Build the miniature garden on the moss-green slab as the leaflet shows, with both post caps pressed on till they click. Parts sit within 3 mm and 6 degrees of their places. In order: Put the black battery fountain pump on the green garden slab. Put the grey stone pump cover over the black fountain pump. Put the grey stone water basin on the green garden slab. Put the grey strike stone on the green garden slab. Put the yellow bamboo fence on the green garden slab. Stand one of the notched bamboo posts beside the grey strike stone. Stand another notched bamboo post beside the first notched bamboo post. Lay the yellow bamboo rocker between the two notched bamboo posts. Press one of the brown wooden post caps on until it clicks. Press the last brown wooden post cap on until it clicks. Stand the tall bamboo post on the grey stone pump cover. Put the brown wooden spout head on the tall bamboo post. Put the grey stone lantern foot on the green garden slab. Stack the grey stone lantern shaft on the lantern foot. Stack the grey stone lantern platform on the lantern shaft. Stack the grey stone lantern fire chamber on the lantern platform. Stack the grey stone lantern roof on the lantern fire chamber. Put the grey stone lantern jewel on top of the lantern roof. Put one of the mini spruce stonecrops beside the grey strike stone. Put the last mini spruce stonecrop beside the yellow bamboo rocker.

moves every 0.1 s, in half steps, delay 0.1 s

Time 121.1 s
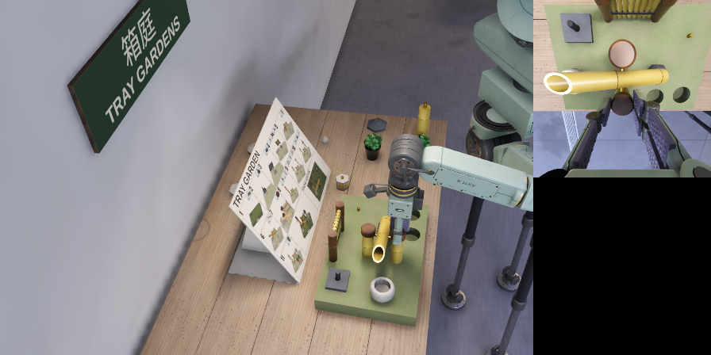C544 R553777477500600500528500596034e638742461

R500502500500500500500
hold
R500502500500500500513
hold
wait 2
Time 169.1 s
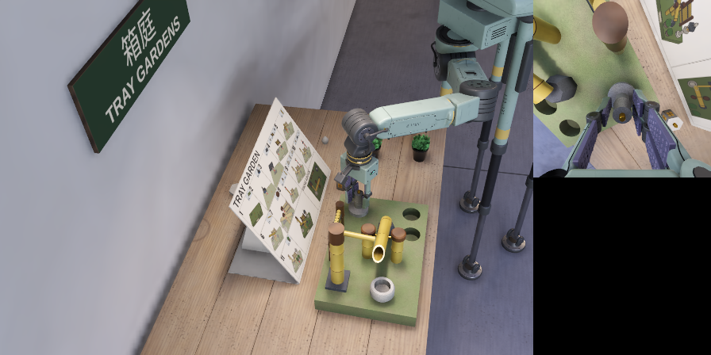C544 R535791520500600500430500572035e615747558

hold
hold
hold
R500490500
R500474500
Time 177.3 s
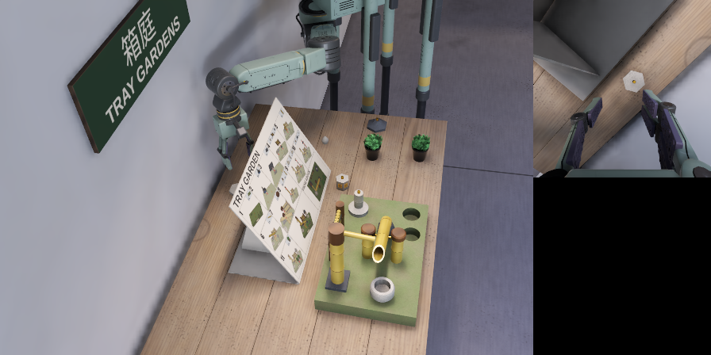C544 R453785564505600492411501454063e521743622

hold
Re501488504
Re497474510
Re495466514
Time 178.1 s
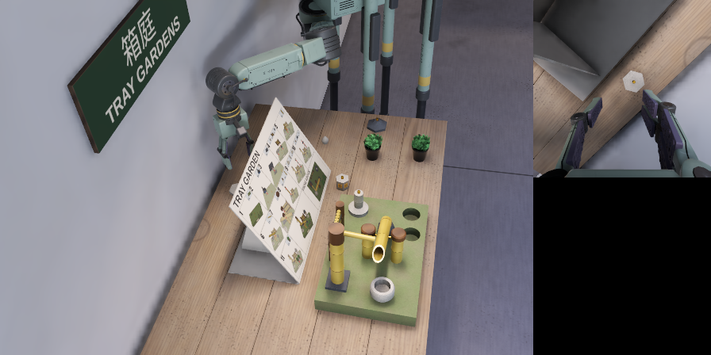C544 R453785564505600491411500454063e520736625

R491520479500482500500
R489528473500478500500
R489530473499478498500
R493522478497482500500
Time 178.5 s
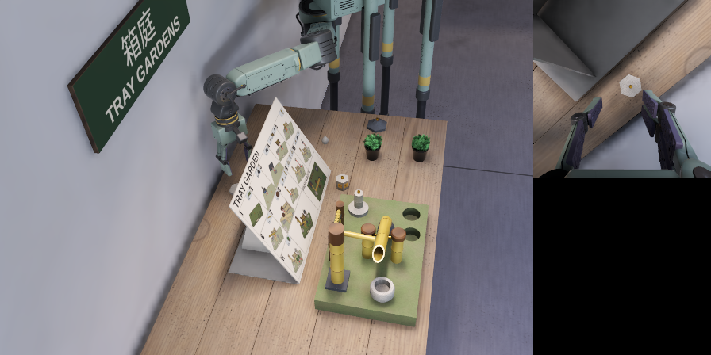C544 R452789560506600492417501445063e516739624

R495516484497486500500
R498508491
hold
hold
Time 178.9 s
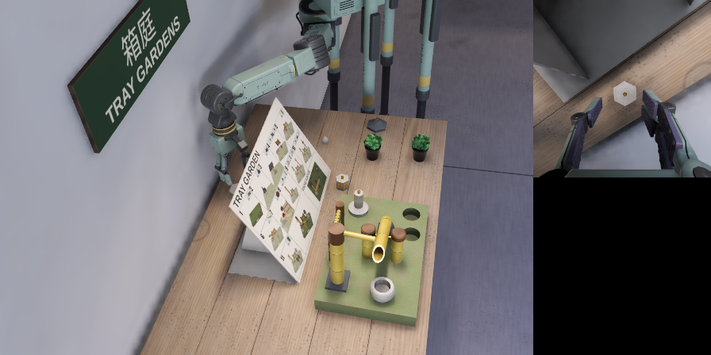C544 R451793556507599492423500436063e512742623

hold
Re495484507
Re491472512
Re488470514
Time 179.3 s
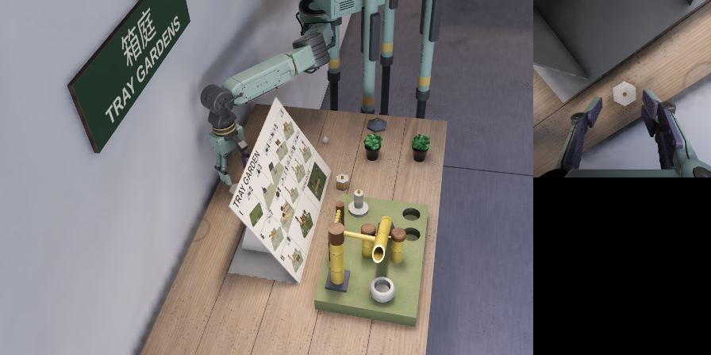C544 R451793556507599492423500437063e511741624

Re487472513
Re487474513
hold
hold
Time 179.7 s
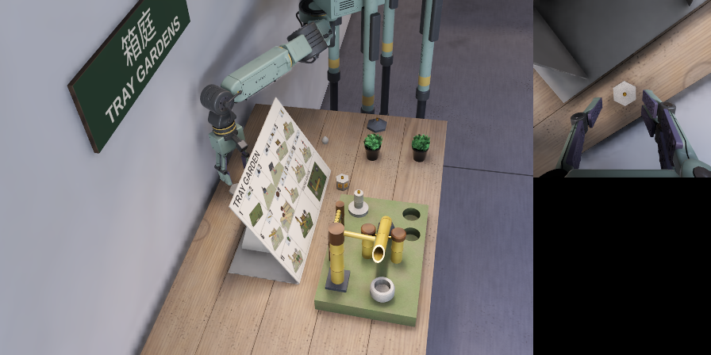C544 R451793556507599491423500437063e509734627

hold
R499506498500496500500
R498512497500494500500
R498518494500494500500
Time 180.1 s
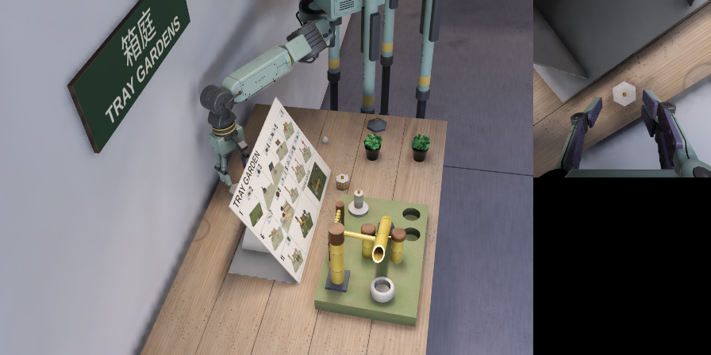C544 R450794556507599492424500435063e508734627

R498520494500492500500e499518493
R499512496
R502504499
hold
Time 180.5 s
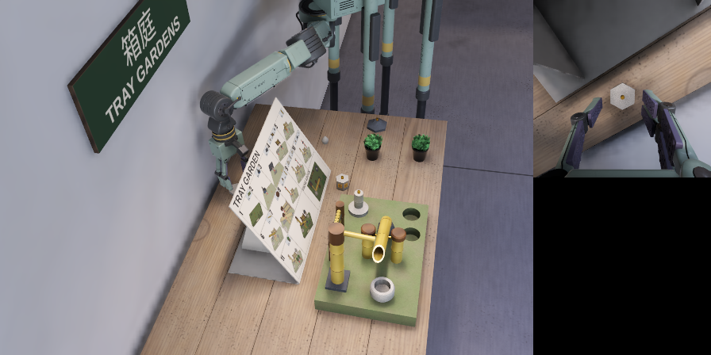C544 R450797555508599492427500432063e508737626

R500500500
hold
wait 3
Re491486507
Re487478513
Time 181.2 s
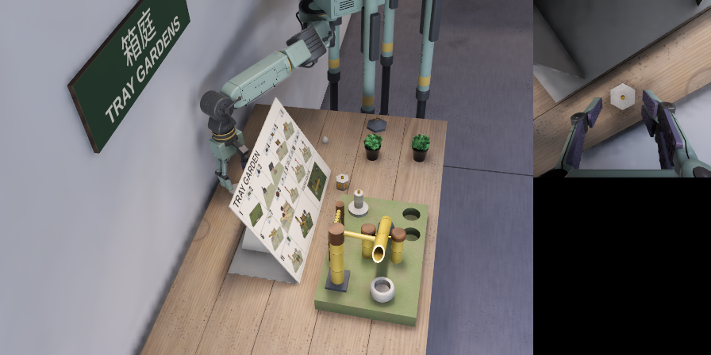C544 R450797555508599492427500432063e508737626

Re486478514
hold
hold
hold
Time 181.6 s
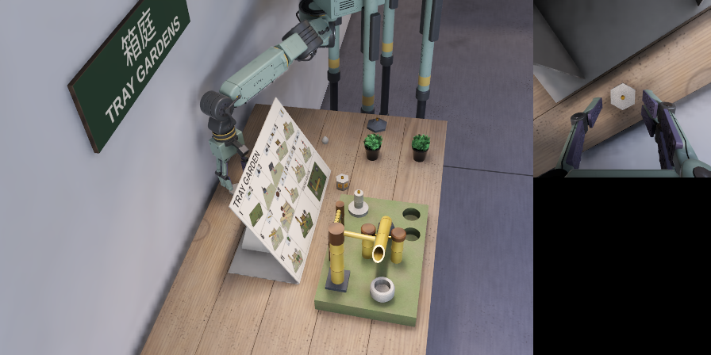C544 R450797555508599492427500432063e505733628

R498512501
R497522500
R499528498e507516492
R499526498e510518490
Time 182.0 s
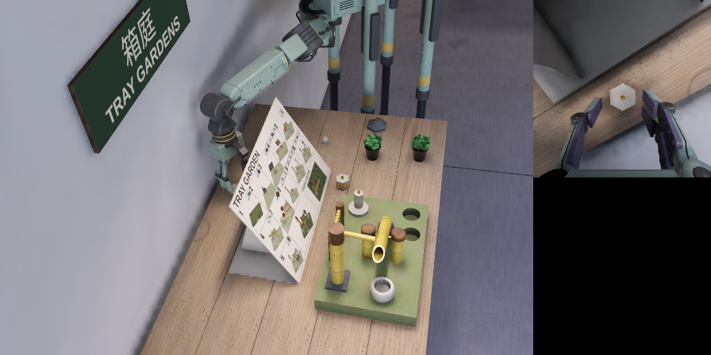C544 R450799555508599492427500432063e505734628

R500526500e510516490
R500524500e507512492
R500514500e505508496
hold
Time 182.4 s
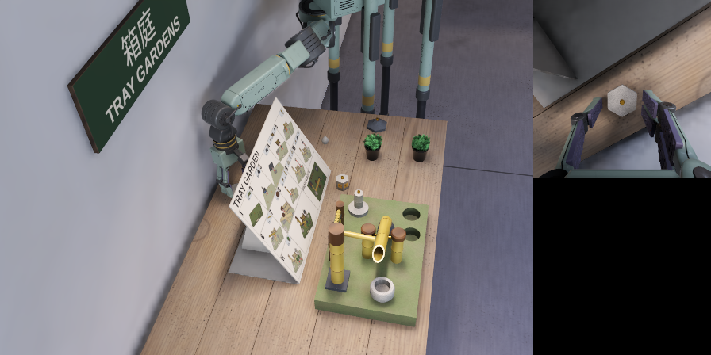C544 R450805555508599492427500432063e507738626

R500500500
hold
hold
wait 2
Re491486507
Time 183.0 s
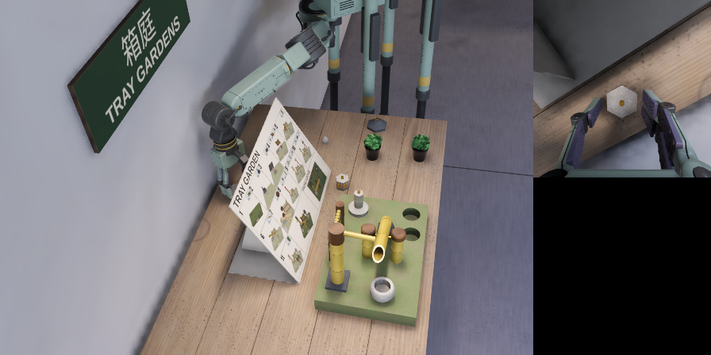C544 R450805555508599492427500432063e507738625

Re484478512
Re483480514
hold
hold
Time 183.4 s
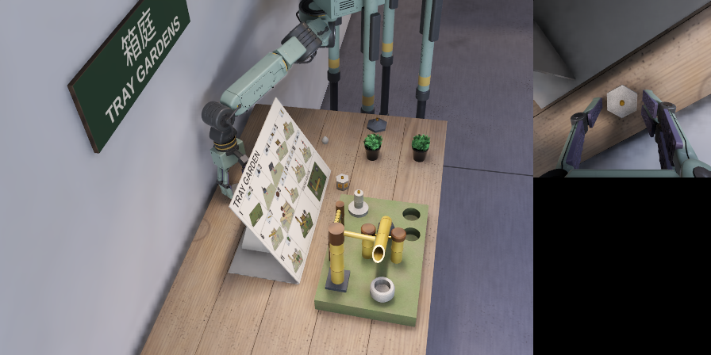C544 R450805555508599492427500432063e505735627

hold
R500510500
R500520500500500500460
R500516500500500500460
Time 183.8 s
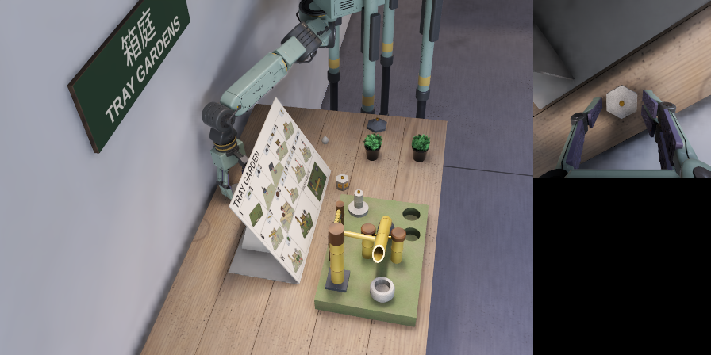C544 R450807555507599492427500432063e504735628

R500506500500500500460
R500500500500500500460
R500500500500500500460
R500500500500500500490
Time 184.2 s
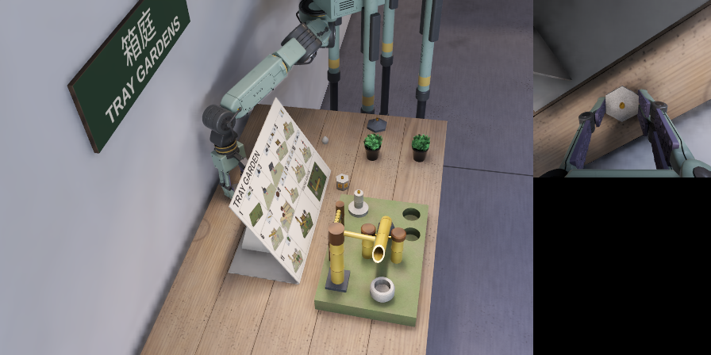C544 R450808555508599492426500432048e505736627

R500500500500500500490
R500500500500500500490
hold
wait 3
Re509506495
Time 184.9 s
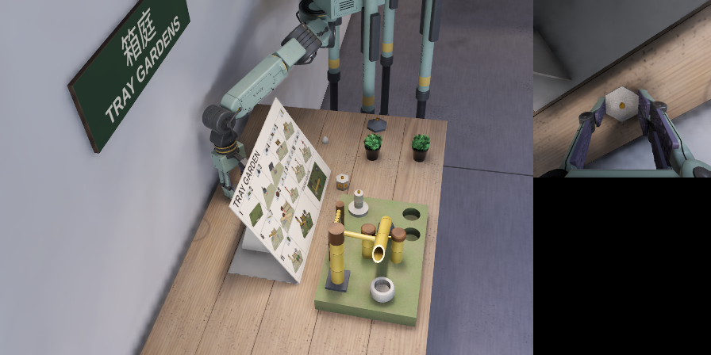C544 R450808555508599492426500432048e505736627

Re519518488
Re523528484
Re520532484
Re519534485
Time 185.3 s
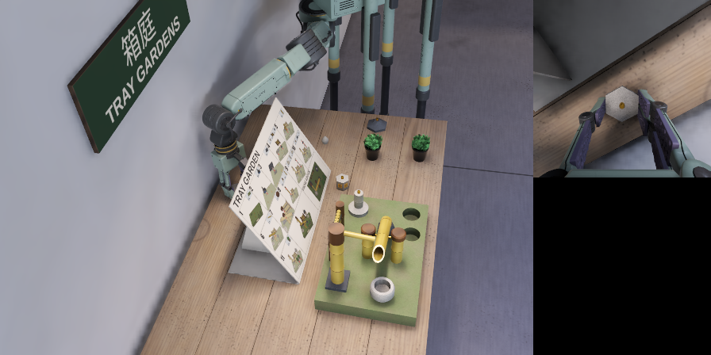C544 R450808555508599492427500432048e508739625

Re518536484
Re516538485
R500500500e513538487
Re509538488
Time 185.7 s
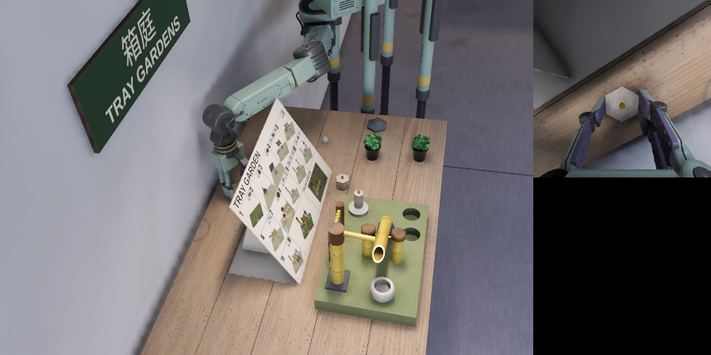C544 R450808555507599492427500432048e512747621

R500488500e505524493
R500472500
R502446509
R506422523
